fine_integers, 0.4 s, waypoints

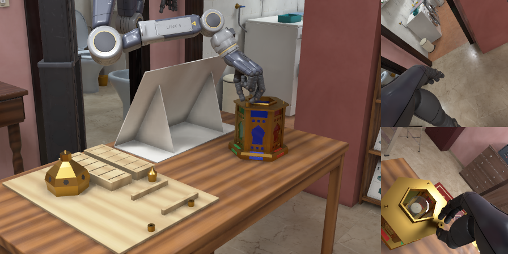R 487 -307 186, 0 -1 -100, 92 -40 0, 15, tips 14 32 124, 23 62 125, 5 62 125, -10 42 57, -22 41 52. L 242 549 355, 0 0 -100, -50 -86 0, 96, tips 15 12 123, 21 -106 124, 4 -106 125, -13 -107 122, -28 -104 102. Base. Camera 283 -1621 553, 3 94 -33, 100 -3 1
48671,-30726,18605,26226,17162,-135,1530,1444,3174,12375,2311,6212,12542,537,6195,12515,-971,4157,5724,-2222,4128,5241,24237,54893,35483,30309,-8181,-15,9600,1505,1200,12308,2109,-10565,12424,401,-10619,12530,-1254,-10690,12154,-2814,-10437,10222,0,0,0

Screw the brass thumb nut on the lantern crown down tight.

48593,-30925,18524,17408,26117,-184,1614,1453,3166,12376,2305,6286,12546,638,6280,12512,-975,4057,6283,-2054,3910,5886,24352,54818,35506,30310,-8189,-35,9600,1505,1198,12309,2109,-10565,12424,401,-10619,12530,-1254,-10691,12154,-2814,-10437,10222,-5,27,-1
